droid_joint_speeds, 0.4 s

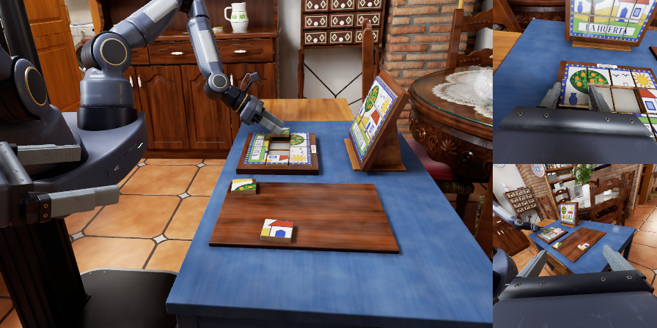R joints 76 21 5 105 52 90 41, 323 -416 242, 64 74 -23, 73 -67 -14, 110. L joints 45 49 23 122 -5 -44 136, 521 301 53, 82 0 -57, 0 -100 -1, 55. Torso joints 463. Base. Camera 577 -807 435, -13 90 -41, 99 12 -5

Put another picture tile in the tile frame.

[0.00, 0.00, 0.00, 0.00, 0.00, 0.00, 0.00, 0.00, 0.01, 0.10, -0.02, -0.04, -0.04, -0.04, -0.01, 0.58, 0.000, 0.000, 0.000, 0.000]
